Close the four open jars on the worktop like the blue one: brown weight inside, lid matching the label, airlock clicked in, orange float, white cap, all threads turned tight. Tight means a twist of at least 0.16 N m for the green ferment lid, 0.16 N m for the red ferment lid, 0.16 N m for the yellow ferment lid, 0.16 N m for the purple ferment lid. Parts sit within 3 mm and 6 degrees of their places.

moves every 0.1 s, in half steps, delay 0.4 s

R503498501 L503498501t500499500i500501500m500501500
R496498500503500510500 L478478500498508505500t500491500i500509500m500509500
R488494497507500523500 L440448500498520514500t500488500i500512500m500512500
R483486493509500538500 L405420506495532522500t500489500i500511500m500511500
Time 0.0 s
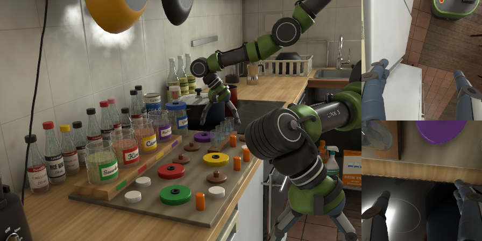C516 R532609597500600500403500526126t500425646i512574647m488574647e593522581 L549609386500600500597500474126t500575645i512426647m488426647e603544440

R482474491512500548500 L386402517495544527500t500489500i500511500m500511500
R489460492513502551500 L386396535495552527500t500489500i500511500m500511500
R500446491513504551500 L390394553497558526500t500489500i500511500m500511500
R514434493514506549500 L399398573496564524500t500489500i500511500m500511500
R526424494514506547500 L412402589496570520500t500489500i500511500m500511500
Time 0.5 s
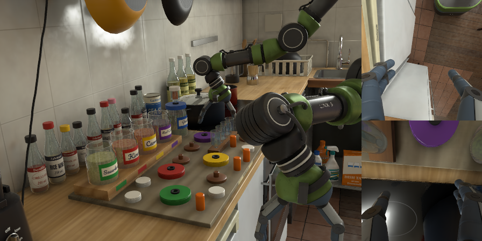C516 R528607596482598505405481525126t500425646i512574647m488574647e602531578 L535598387489599499590509458099t500559646i512442647m488442647e600543439

R541418498513508545500 L426412604495574518500t500489500i500511500m500511500
R556412502513512540500 L442418614495578513500t500489500i500511500m500511500
R573412509513516536500 L457430623494580510500t500489500i500512500m500512500
R588410518511522532500 L472438627493582508500t500488500i500512500m500512500
R602414529511526528500 L488450628491582504500t500488500i500512500m500512500
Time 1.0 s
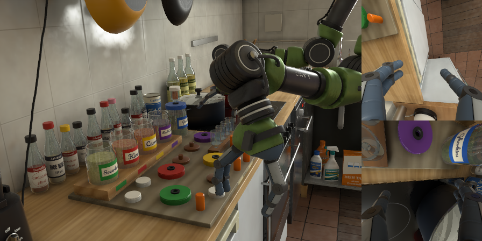C516 R530595595455588514416453525126t500425646i512574647m488574647e624543572 L517581400477597503566518427069t500544646i512458647m488458647e597543444

R617416540509528524500 L501460628491582500500t500487500i500513500m500513500
R631422551509530520500 L513468625489582496500t500494498i500505499m500505499
R641428559510532517500 L522478620487580495500t500481493i500515495m500515495
R648438564509534514500 L529484612486578493500t500495499i500504499m500504499
R651446570507534510500 L534490603485576492500t500485494i500513496m500513496
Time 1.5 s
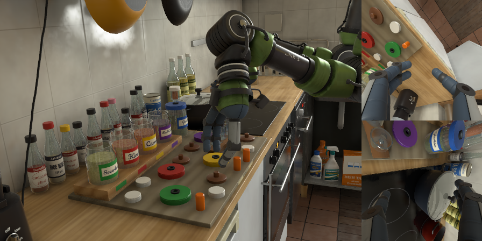C516 R548577600439574529433433532126t500425646i512574647m488574647e647549567 L511568427478597512512515402030t500524646i512477647m488477647e600545451

R653456573506534508500 L536494594484572490500t500506503i500496502m500496502
R650464577507534505500 L536500585483568488500t500495499i500505499m500505499
R643472576506532504500 L534502577484564490500t500509504i500494503m500494503
R634478576504530503500 L532504567484558490500
R618484570503526501500 L528504558485552492500
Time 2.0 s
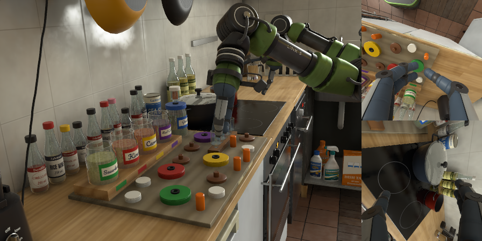C516 R574566612441568544446426541126t500425646i512574647m488574647e668549558 L516566446488599511466507406006t500511641i512487644m488487644e607547457

R604490564502524499500 L523504549487546491500
R576496548502518499500 L515502537490536494500
R547498529 L509500523494522496500
L505500511
hold
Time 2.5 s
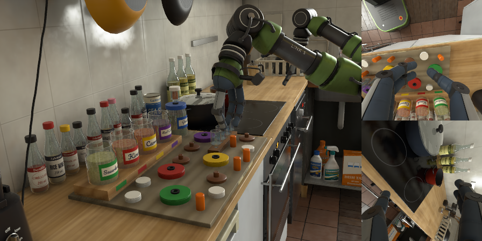C516 R599562626449565556456424549126t500425646i512574647m488574647e674546546 L522567459498600503433501425020t500519645i512482647m488482647e612548459

hold
R504500500
hold
hold
hold
hold
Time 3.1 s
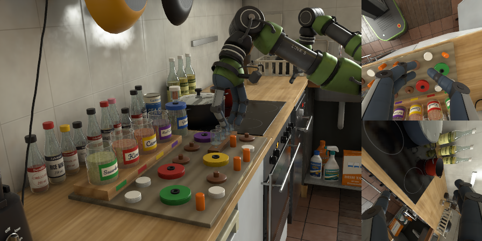C516 R605562630452565559459424550126t500425646i512574647m488574647e673546544 L523567462500600500427500432021t500520645i512482647m488482647e613548460

L504498498
R504498500
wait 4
B502502495
B507508482
B515517465
B522524449
L493504495 B528529437
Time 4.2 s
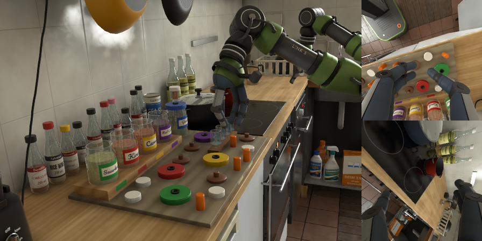C516 R605561630452565559459424550126t500425646i512574647m488574647e673546544 L523567462500600500427500432021t500520645i512482647m488482647e613548460

B531532430
B531533430
B528530435
B523524445
B517517460
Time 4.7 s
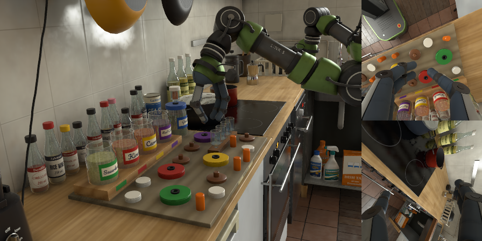C516 R615561630464565567469424557126t500425646i512574647m488574647e665546533 L503567480500600500415500447021t500520645i512482647m488482647e591548462

B509510477
hold
hold
hold
hold
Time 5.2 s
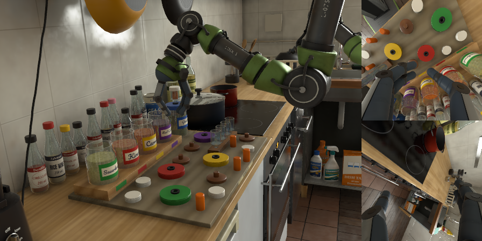C516 R622561629476565572479424562126t500425646i512574647m488574647e656546524 L487567500500600500407500462021t500520645i512482647m488482647e571548467

hold
R496500500
hold
hold
hold
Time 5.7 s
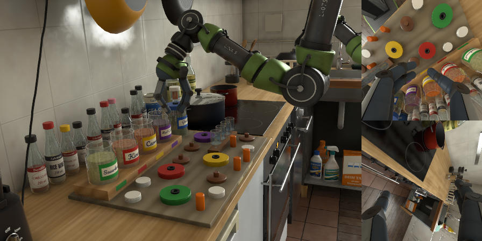C516 R624561629476565572479424562126t500425646i512574647m488574647e656546524 L488567500500600500407500463021t500520645i512482647m488482647e571548467

hold
hold
hold
hold
L508504494500496500500
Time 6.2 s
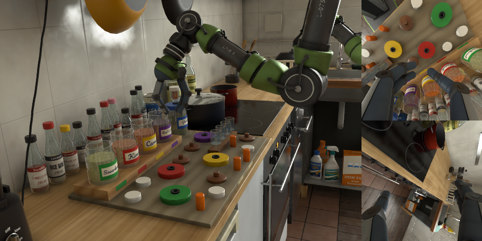C516 R623561629476565572479424562126t500425646i512574647m488574647e656546524 L488567500500600500407500463021t500520645i512482647m488482647e571548467

L520512486500490500500
L542536471500482500500
L562560457500476500500
L575580449500472500500
L583592442500472500500
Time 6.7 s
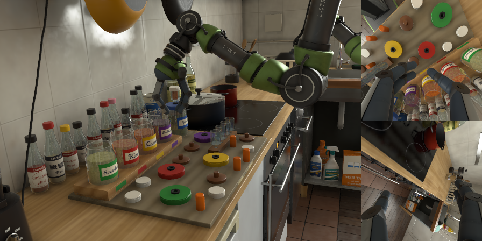C516 R623561629476565572479424562126t500425646i512574647m488574647e656546524 L488567500500600500408500462021t500520645i512482647m488482647e572548466

L584598440500472500500
L584602440500472500500
L581602441500472500500
L576598446500472500500
L562582457500476500500
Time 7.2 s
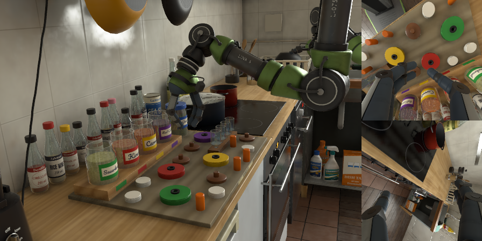C516 R623561629476565572479424562126t500425646i512574647m488574647e656546524 L500580492500600500415500447021t500520645i512482647m488482647e587549457

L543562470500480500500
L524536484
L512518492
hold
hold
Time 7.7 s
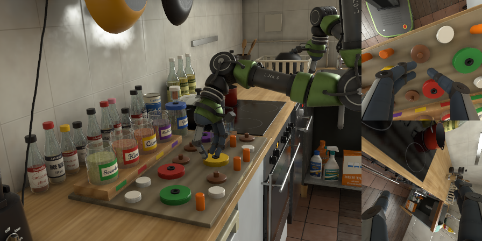C516 R623561629476565572479424562126t500425646i512574647m488574647e656546524 L515600481500600500427500432021t500520645i512482647m488482647e601547448

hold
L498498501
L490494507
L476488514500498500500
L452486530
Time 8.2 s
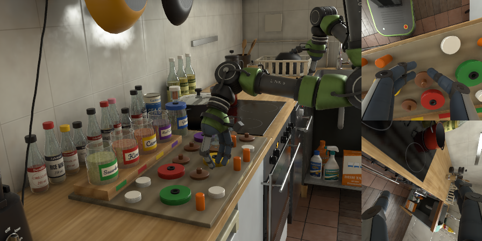C516 R623561629476565572479424562126t500425646i512574647m488574647e656546524 L516602480500600500428500430021t500520645i512482647m488482647e602547448

L432490544500496500500
L432500544
L446510535500496500500
L469512519
hold
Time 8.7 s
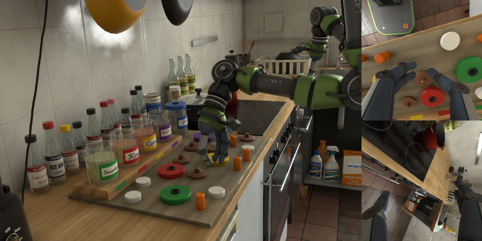C516 R624561629476565572479424562126t500425646i512574647m488574647e656546524 L512601483500600500429500430021t500520645i512482647m488482647e596549451

hold
hold
hold
hold
L498492501
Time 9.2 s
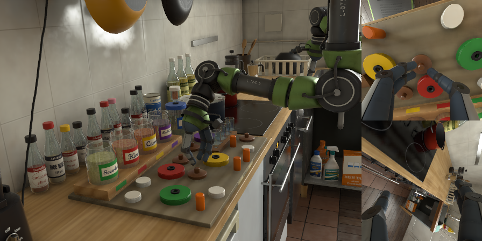C516 R623561629476565572479424562126t500425646i512574647m488574647e656546524 L503602489500600500430500428021t500520645i512482647m488482647e589549456

L496486502
L495492503
L497504504498502501500
hold
hold
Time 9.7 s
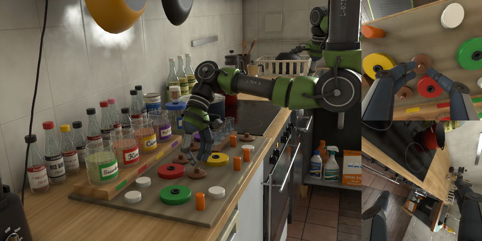C516 R623561629476565572479424562126t500425646i512574647m488574647e656546524 L503602489500600500430500428021t500520645i512482647m488482647e589549456

L500502500500500500500
hold
hold
hold
L497490499
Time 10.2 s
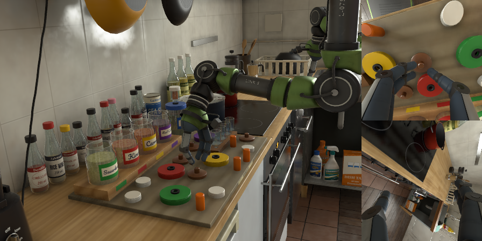C516 R623561629476565572479424562126t500425646i512574647m488574647e656546524 L502602489500600499430499429021t500520645i512482647m488482647e588549456

L494484501
L490490503
L492504502502500499500
L494510501
hold
hold
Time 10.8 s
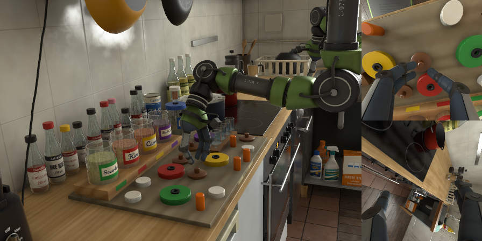C516 R623561629476565572479424562126t500425646i512574647m488574647e656546524 L501601490500600500430500429021t500520645i512482647m488482647e587549457

hold
hold
L504490498
L504482498
L506486499
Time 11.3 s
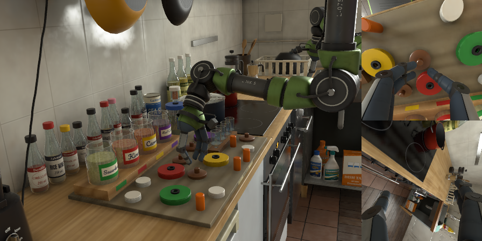C516 R623561629476565572479424562126t500425646i512574647m488574647e656546524 L500602490500600500430500429021t500520645i512482647m488482647e586550458

L508494498499498503500
hold
L504502498
L502500499500500500500
hold
hold
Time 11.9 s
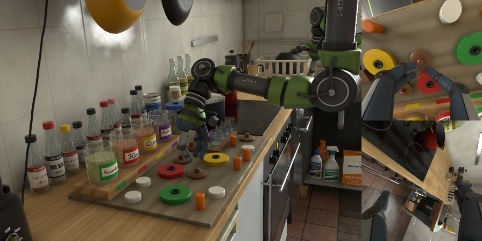C516 R623561629476565572479424562126t500425646i512574647m488574647e656546524 L501601490499600500430499428021t500520645i512482647m488482647e587550457

hold
L504508498
L504518498
L505536496500502500500
L505546496
L505548496
L504538498
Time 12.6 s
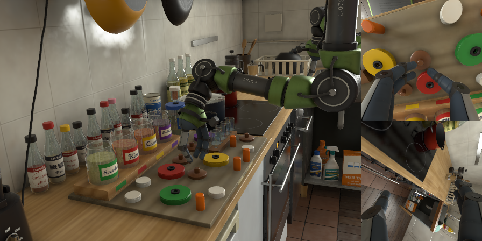C516 R623561629476565572479424562126t500425646i512574647m488574647e656546524 L501602490500600500430500428021t500520645i512482647m488482647e587549457

L502524499
hold
hold
hold
Lt500496500i500505500m500505500
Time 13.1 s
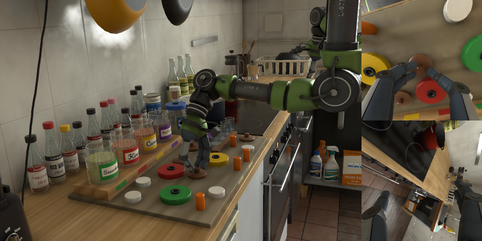C516 R623561629476565572479424562126t500425646i512574647m488574647e656546524 L502610489500600500430500429021t500520645i512482647m488482647e587549457

Lt500495500
Li500505500m500505500
Lt500495500i500505500m500505500
Lt500495500i500505500m500505500
Lt500495500i500505500m500505500
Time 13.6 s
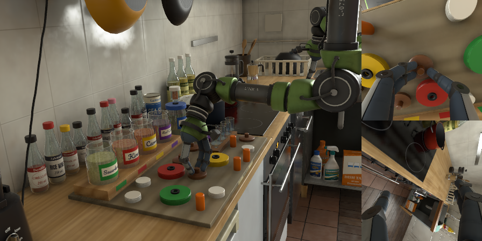C516 R623561629476565572479424562126t500425646i512574647m488574647e656546524 L501610489500600500430500429015t500517645i512484647m488484647e587549457

Lt500501500i500500499m500506500
Lt500497499i500503499m500502499
Lt500493497i500506498m500504498
Lt500489496i500509497m500506497
Lt500488495i500510496m500507496
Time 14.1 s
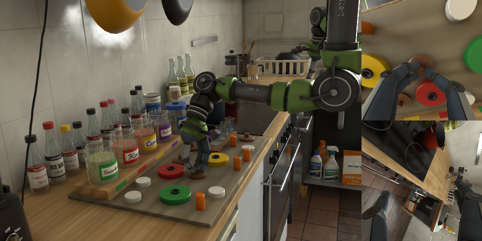C516 R623561629476565572479424562126t500425646i512574647m488574647e656546524 L501610489500600500430500429007t500513646i512487647m488491647e587549457

Lm500507497
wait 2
L502498499
L502486499
L501468497
L496432497502500499500
L492402497
L480378496
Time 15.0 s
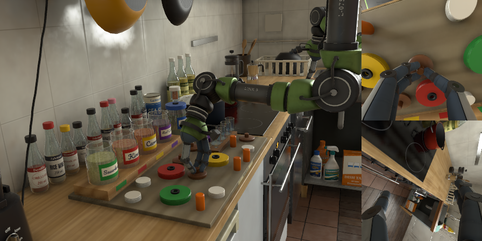C516 R623561629476565572479424562126t500425646i512574647m488574647e656546524 L501610489500600500430500429004t500511645i512488647m488492646e587549457

L469368495
L451368490
L435374489
L417388484
L400404481
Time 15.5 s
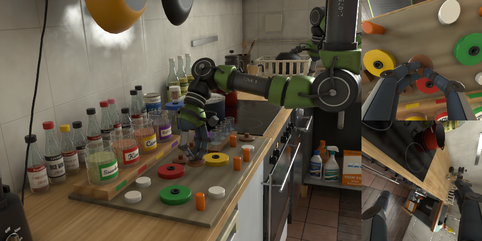C516 R623561629476565572479424562126t500425646i512574647m488574647e656546524 L500595489500600501430501429004t500511645i512488647m488492646e585550458

L384424480501498497500
L374444478
L366462475
L362480475
L362496475
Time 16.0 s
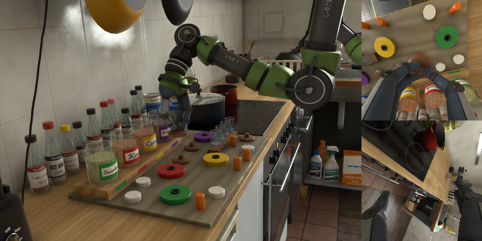C516 R623561629476565572479424562126t500425646i512574647m488574647e656546524 L483572486501600501430501429004t500511645i512488647m488492646e568548466

L362508475501500502500
L366520475503500501500
L374530478
L401532483
L430530487501498502500
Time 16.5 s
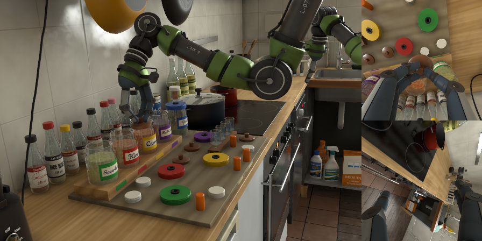C516 R623561629476565572479424562126t500425646i512574647m488574647e656546524 L456568482502600501431502428004t500511645i512488647m488492646e545540470

L462520494
hold
hold
hold
hold
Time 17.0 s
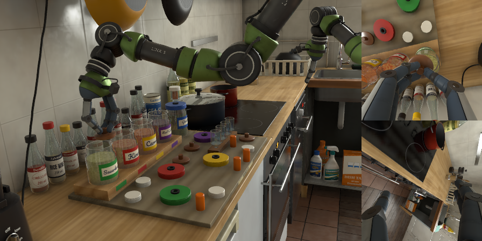C516 R623561629476565572479424562126t500425646i512574647m488574647e656546524 L438573479503600502431504428004t500511645i512488647m488492646e531532471

hold
hold
hold
hold
hold
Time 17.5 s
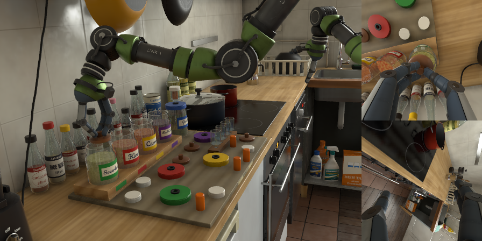C516 R623561629476565572479424562126t500425646i512574647m488574647e656546524 L436574479502600502431503428004t500511645i512488647m488492646e530532471

hold
L503496501
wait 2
L499504498
L498516496
L496536497
L498552496
L499552498
L502542499
L502526499
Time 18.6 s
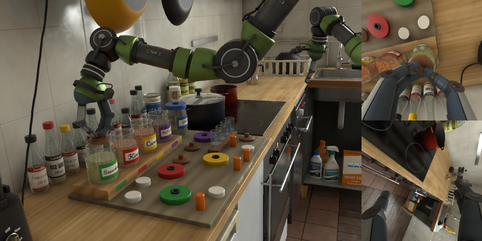C516 R623561629476565572479424562126t500425646i512574647m488574647e656546524 L435577478502600502431503428004t500511645i512488647m488492646e530531471

L504512500
hold
Lt500490496i500511496m500505498
hold
hold
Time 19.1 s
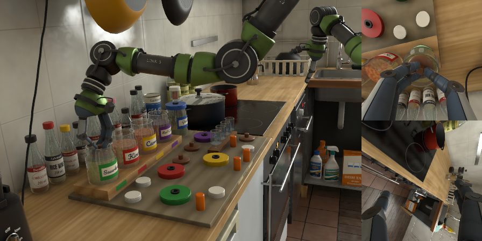C516 R623561629476565572479424562126t500425646i512574647m488574647e656546524 L435584478502600502431503428004t500511645i512488647m488492646e531532471

Lt500495498i500505498m500503499
Lt500499500i500501500m500501500
Lt500502500i500498500m500498500
Lt500503500i500497500m500497500
hold
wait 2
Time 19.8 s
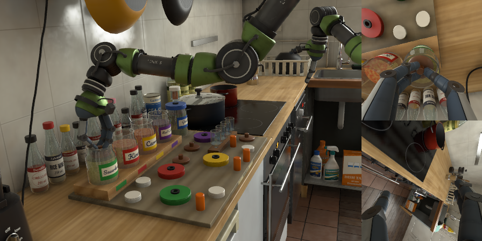C516 R623561629476565572479424562126t500425646i512574647m488574647e656546524 L435584478502600502431503428007t500513646i512487647m488491647e531532471

hold
L502490499i500499500
L502476499
L512456506500502500500m500499500
L528434517498504501500i500501500m500498500
L555432536498506501500m500498500
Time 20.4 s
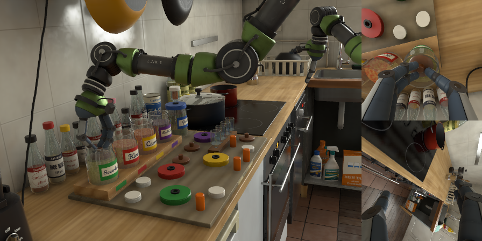C516 R623561629476565572479424562126t500425646i512574647m488574647e656546524 L435584478502600502431503428011t500515645i512485647m488488646e531532471

L582450556498508501500t500501500m500498500
L604478570500508500500
L615504578500508500500
L618520579500506500500
L618534579500506500500
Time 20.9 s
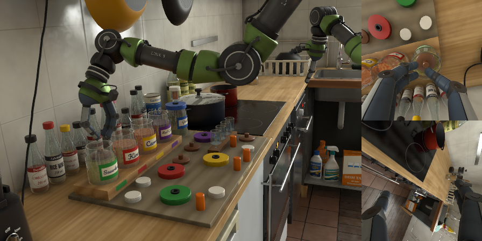C516 R623561629476565572479424562126t500425646i512574647m488574647e656546524 L441574483501600502429502429012t500515645i512485647m488486646e535535472

L614542576500506500500
L613548574498508501500
L611554573498508501500
L611558573500508500500
L604562570500508500500
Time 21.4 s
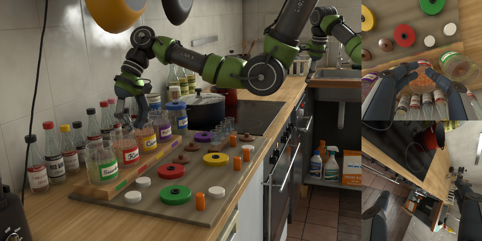C516 R623561629476565572479424562126t500425646i512574647m488574647e656546524 L463578498501600501426501433013t500516645i512486647m488486646e552542474

L601568567
L584566555500506500500
L561560540500506500500
L537542522
L519524511
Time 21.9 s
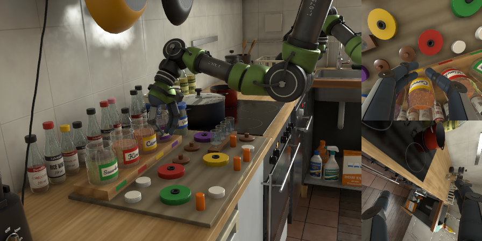C516 R623561629476565572479424562126t500425646i512574647m488574647e656546524 L483589512500600500423500437013t500516645i512486647m488486646e566547472

L508510503
hold
hold
hold
hold
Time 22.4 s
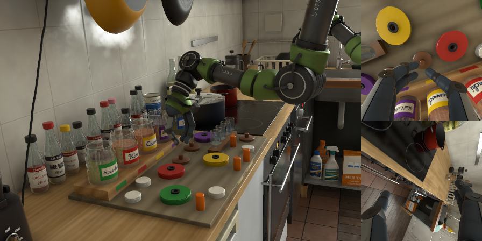C516 R623561629476565572479424562126t500425646i512574647m488574647e656546524 L491597518500600500421500439013t500516645i512486647m488486646e570548471

hold
hold
L499500498
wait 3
L499508498t500504500i500496500m500496500
L498522496
L496544495
L493560495
L494560496
L496548497
